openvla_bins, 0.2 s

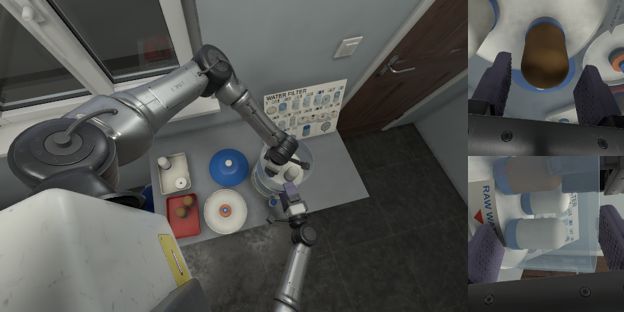R 204 136 791, -24 -83 51, -4 -51 -86, 94. L 160 40 815, 0 36 93, -49 81 -31, 63. Base. Head 60 69. Camera 1820, 0 -36 -93

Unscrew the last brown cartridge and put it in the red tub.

128 128 128 128 128 128 255 128 132 138 128 130 132 95 128 128 128 128 128
